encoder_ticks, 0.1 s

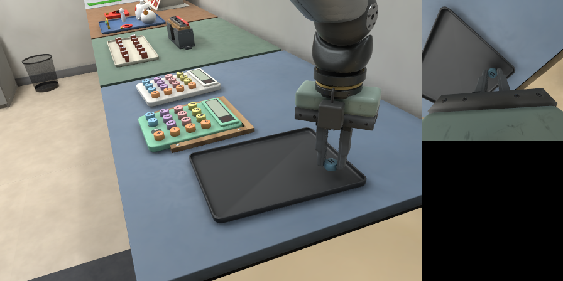R joints -32 62 -4 64 4 55 -15, 615 334 34, -1 0 -100, 68 -73 0, 20. Torso joints 518. Camera 312 -73 369, 22 83 -51, 95 -31 -10
1681,2749,2001,2778,2098,2671,1873,20,518

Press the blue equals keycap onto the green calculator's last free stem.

1663,2716,2001,2795,2096,2686,1887,0,518
